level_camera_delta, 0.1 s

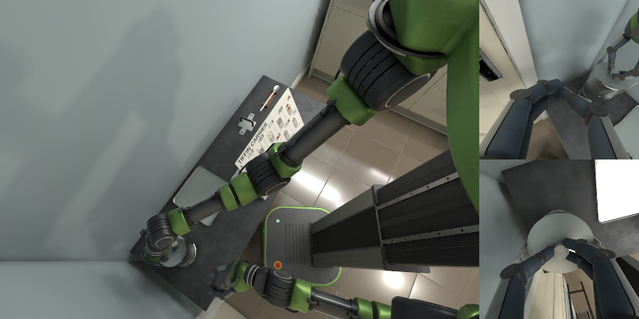R -300 953 36, 1 100 3, 67 -3 74, 12, tips 0 -14 145, 12 13 146, -12 16 146. L -125 896 -74, -78 53 -32, -38 0 93, 0, tips 0 4 145, 12 -5 146, -12 -4 147. Base. Camera 1937, -4 92 38, 100 4 0

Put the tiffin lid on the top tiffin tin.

R501498501500500500488t500506497i500495498m500495498 L501500500500500500501t500499500i500501500m500502499 B500500500
